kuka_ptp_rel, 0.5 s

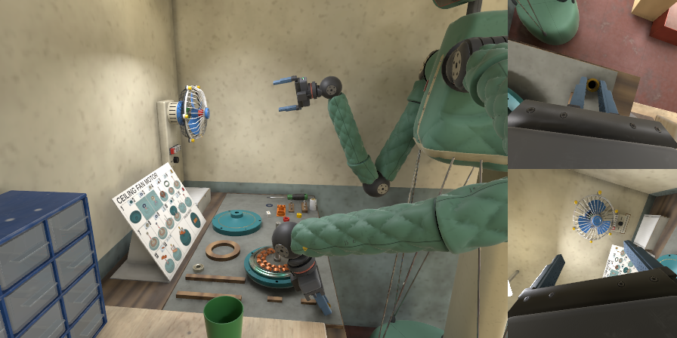R joints 19 -6 -27 134 -21 -76 78, 701 1 1346, 98 11 -17, -10 -42 -90, 110. L joints -2 72 -29 103 79 -87 35, 433 583 850, -44 -12 -89, -26 97 0, 22. Torso joints 900. Base. Camera 401 1270 1403, 30 -92 -27, -95 -31 0

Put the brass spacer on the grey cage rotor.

L: PTP_REL {A1 0.12, A2 0.57, A3 0.49, A4 0.76, A5 0.95, A6 -0.39, A7 1.04}
L: GRIP(0.0)
